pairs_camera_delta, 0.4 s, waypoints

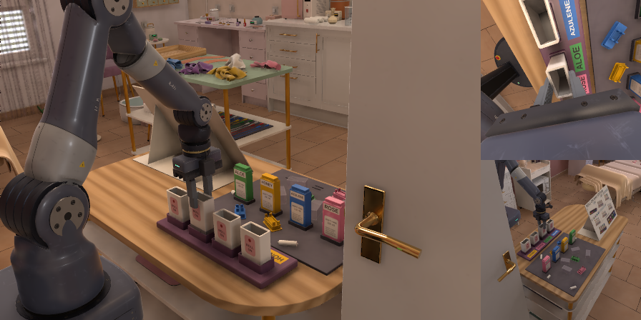R -95 96 1176, 5 93 38, 73 -29 62, 33. Base. Camera 647, -5 -92 -38

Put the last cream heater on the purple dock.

position x=+1 y=+17 z=+7 grip=-33 | base forward=+0 left=+0 turn_left=+0.0
